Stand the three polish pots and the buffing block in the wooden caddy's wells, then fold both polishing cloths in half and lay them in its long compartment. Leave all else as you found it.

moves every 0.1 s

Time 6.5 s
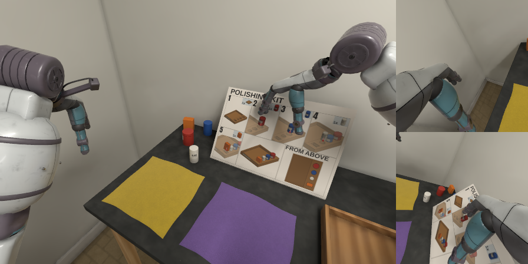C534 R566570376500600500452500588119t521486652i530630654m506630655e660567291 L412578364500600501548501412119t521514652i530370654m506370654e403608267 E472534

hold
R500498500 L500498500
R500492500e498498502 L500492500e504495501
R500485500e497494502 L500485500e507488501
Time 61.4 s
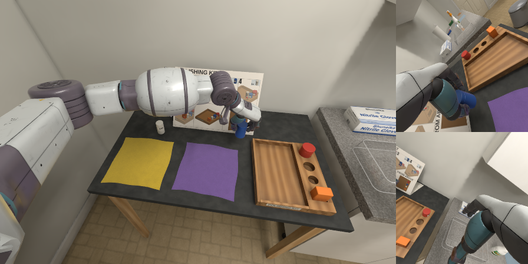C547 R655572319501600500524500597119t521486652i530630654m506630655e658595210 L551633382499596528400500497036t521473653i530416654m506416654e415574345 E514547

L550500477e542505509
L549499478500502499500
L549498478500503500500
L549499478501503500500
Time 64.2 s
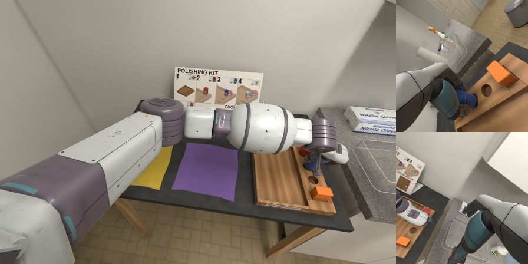C547 R655572319500600500524500597119t521486652i530630654m506630655e657595210 L617646350504590544400501508036t521472653i530416654m506416654e476586341 E514547

L498504491514500498500e499507498
L500505494e500506498
L500505498502500500500e500503498
L500504497
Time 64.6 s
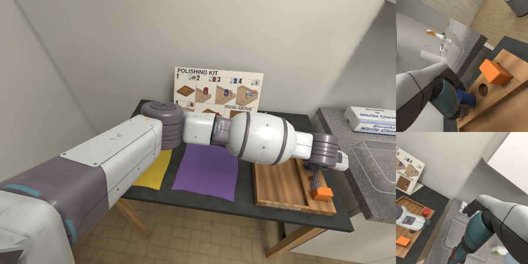C547 R655572319500600500524500597119t521486652i530630654m506630655e657595210 L616648348505585552400501508036t521472653i530416654m506416654e476589340 E514547

L500503499497500500500t502482496i500509498
L500503502491500501500
L501503507488500502500
L501506508487500503500
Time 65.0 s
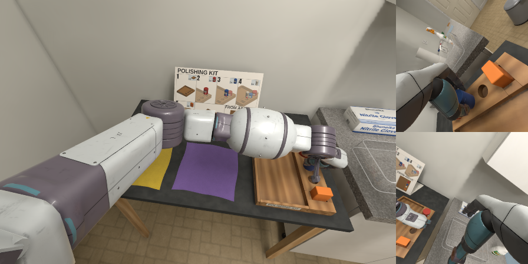C547 R655572319500600500524500597119t521486652i530630654m506630655e657595211 L617649349504591541400500508035t522472653i530416654m506416654e476588341 E514547

L500509509488500502500
L500508508489500502500
L500507505492500501500
L500504502
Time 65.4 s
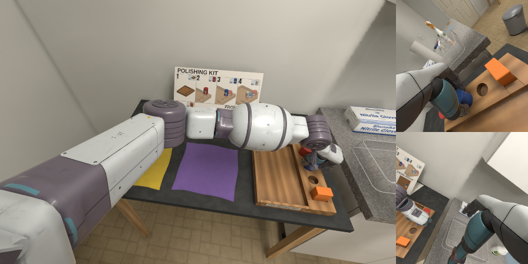C547 R655572319500600500524500597119t521486652i530630654m506630655e657595210 L617652351502596529400499508036t522472653i531416654m506416654e478587340 E514547

L499503500
hold
hold
L500501501t500487497i499507498m500506498
Lt500496499i500503499m500502499
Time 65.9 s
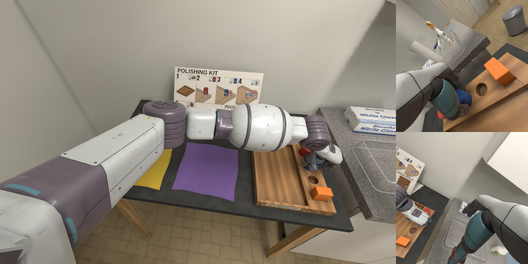C547 R655572319500600500524500597119t521486652i530630654m506630655e657595210 L617653351502596528400500508036t522472653i530416654m506416654e478588340 E514547

Lt500501500i500499500m500499500
hold
Lt500501500i500499500m500499500
Li500499500
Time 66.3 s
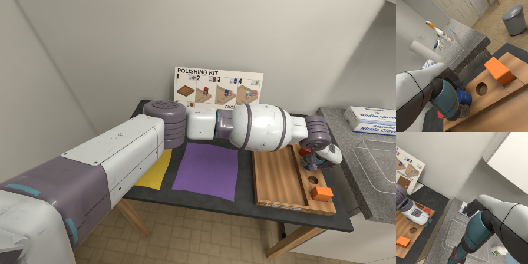C547 R655572319500600500524500597119t521486652i530630654m506630655e657595210 L617653351502596528400499508040t522474653i531414654m506414655e478588340 E514547

Lt500503500i500497500m500497500
Lt500506500i500492500m500491500
Lt500506500i499492500m500490499
Lt500503500m500494500
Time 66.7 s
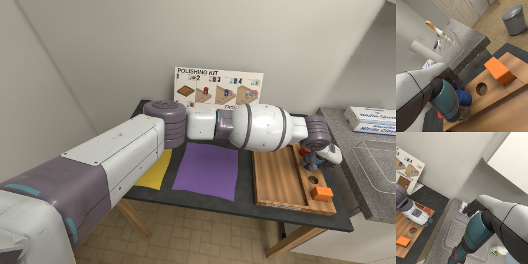C547 R655572319500600500524500597119t521486652i530630654m506630655e657595210 L617653351502596528400499508052t522479653i530407654m506406655e478588340 E514547

hold
hold
L500497500
L500484500e499489505
L499470500t500501500i500499500m500499500e498482508
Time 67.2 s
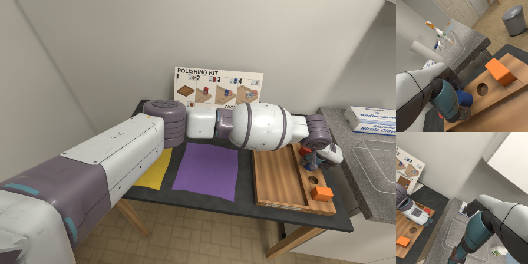C547 R655572319500600500524500597119t521486652i530630654m506630655e657595210 L617652351502596528400499508054t522479653i530405654m506404655e478586341 E514547

L494461502t500503500i500497500m500497500e493479510
L485463505499499500500e485481511
L469475512498499500500
L455489517497499500500
